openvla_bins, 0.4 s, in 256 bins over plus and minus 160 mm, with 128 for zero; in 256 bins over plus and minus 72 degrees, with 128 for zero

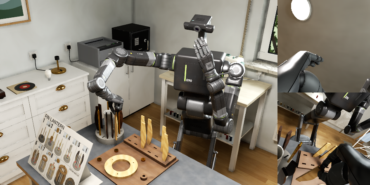R -127 110 1577, 1 89 45, 92 -18 36, 0, tips 15 38 124, 16 55 125, 7 45 63, -10 43 56, -22 42 51. L 327 -243 1475, -34 -81 47, 22 41 88, 96, tips 15 12 123, 21 -106 124, 4 -106 125, -13 -107 122, -28 -104 102. Base. Camera 1885, 0 -90 -44

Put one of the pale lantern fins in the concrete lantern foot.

64 121 137 128 193 159 0 128 128 128 128 128 128 128 128 128 128 128 128 128 128 128 128 128 128 128 128 128 255 128 128 128 128 128 128 128 128 128 128 128 128 128 128 128 128 128 128
